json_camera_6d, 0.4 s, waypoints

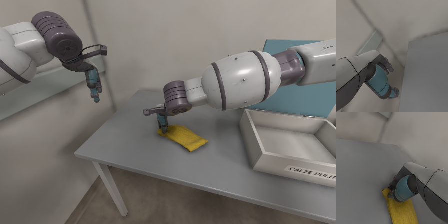R -21 77 618, 0 82 58, -26 -56 79, 0, tips 20 47 154, 30 65 155, 5 64 154. L -305 -79 560, -1 82 58, 35 54 -76, 60, tips 21 -17 154, 30 -98 155, 6 -98 154. Base. Head -10 35. Camera 1249, 0 -82 -57
{"right": {"position": [-0.021, 0.077, 0.618], "rotation": [-0.967, 0.147, -0.209, -0.255, -0.556, 0.791], "gripper": 0.000, "thumb": [0.020, 0.047, 0.154], "index": [0.030, 0.065, 0.155], "middle": [0.005, 0.064, 0.154]}, "left": {"position": [-0.305, -0.079, 0.560], "rotation": [0.935, -0.197, 0.294, 0.354, 0.541, -0.763], "gripper": 0.060, "thumb": [0.021, -0.017, 0.154], "index": [0.030, -0.098, 0.155], "middle": [0.006, -0.098, 0.154]}, "base": [0.000, 0.000, 0.000], "head": [-0.177, 0.609]}

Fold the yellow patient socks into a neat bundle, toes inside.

{"right": {"position": [0.009, 0.036, 0.572], "rotation": [-0.971, 0.139, -0.194, -0.238, -0.557, 0.795], "gripper": 0.000, "thumb": [0.026, 0.085, 0.136], "index": [0.028, 0.038, 0.143], "middle": [0.007, 0.054, 0.148]}, "left": {"position": [-0.304, -0.079, 0.559], "rotation": [0.935, -0.197, 0.294, 0.354, 0.541, -0.763], "gripper": 0.060, "thumb": [0.021, -0.018, 0.154], "index": [0.030, -0.098, 0.155], "middle": [0.006, -0.099, 0.154]}, "base": [0.000, 0.000, 0.000], "head": [-0.178, 0.609]}
